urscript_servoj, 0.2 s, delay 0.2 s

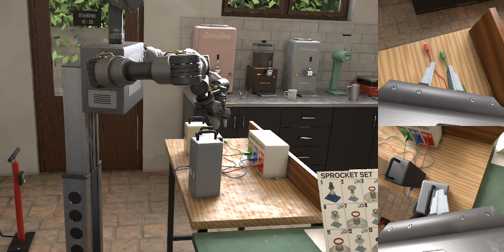R joints 99 32 -95 125 -66 -14 -45, 499 -103 320, 33 34 -88, 73 -69 0, 0. L joints 87 55 -121 84 -66 -30 18, 517 603 135, 15 52 -84, 97 -25 1, 30. Torso joints 915. Base. Camera 546 -1670 757, -10 96 -27, 99 11 4
servoj([1.7287, 0.5563, -1.6561, 2.1809, -1.1489, -0.2494, -0.7837]) # right
rq_move(255) # right
servoj([1.5263, 0.9517, -2.1192, 1.4611, -1.1434, -0.5177, 0.3129]) # left
rq_move(186) # left
set_torso([0.915])
set_base([0.000, 0.000, 0.0000])

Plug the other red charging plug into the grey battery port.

servoj([1.7316, 0.5556, -1.6548, 2.1808, -1.1504, -0.2460, -0.7819]) # right
servoj([1.4099, 0.8961, -2.1000, 1.1817, -1.1424, -0.3881, 0.4361]) # left
set_torso([0.914])
set_base([0.000, 0.000, -0.0003])
